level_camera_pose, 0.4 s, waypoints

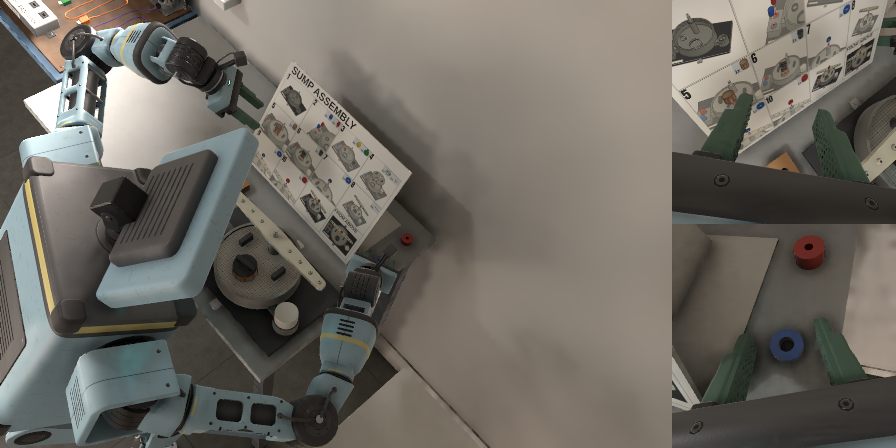R 274 1414 788, 33 62 71, 91 0 -42, 52. L -48 1182 1024, 71 70 -5, -7 1 -100, 53. Base. Camera 2271, 10 84 53, 99 -12 0
R569854447533562571591500458052 L488796506571570495493501400053 B500500500

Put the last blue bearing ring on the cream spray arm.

R569853447533563571590501457011 L488796506570571495493501400053
